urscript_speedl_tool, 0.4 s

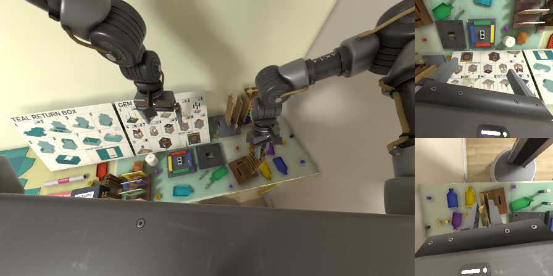R 217 509 244, 15 93 -34, -92 0 -40, 22. L -161 400 329, 0 100 0, -100 0 5, 110. Base. Camera 711, 0 85 53, 100 0 0

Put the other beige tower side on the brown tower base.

speedl(in_tool([0.032, -0.001, -0.080, 0.00, 0.00, 0.00]), a=5) # right
rq_move(205) # right
speedl(in_tool([0.000, 0.000, 0.000, 0.00, 0.00, 0.00]), a=5) # left
rq_move(0) # left
set_base([0.000, 0.000, 0.000])
